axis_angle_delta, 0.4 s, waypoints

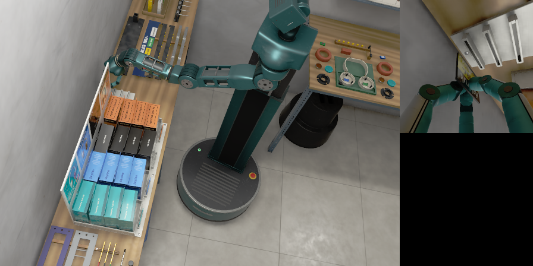R 215 -674 84, 43 -26 -87, 62 78 7, 0, tips 0 -5 152, 11 6 151, -7 4 152. Base. Camera 1152 6 1594, -52 -10 -85, -42 90 15

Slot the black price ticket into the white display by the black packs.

position: -4.2 14.4 0.0; rotation: 0.97 0.23 0.08 1.4; gripper: 0.0; thumb: 0.0 1.0 -0.5; index: -1.2 -0.7 -0.7; middle: 1.3 -0.7 -0.8
base: 0.0 0.0 0.0
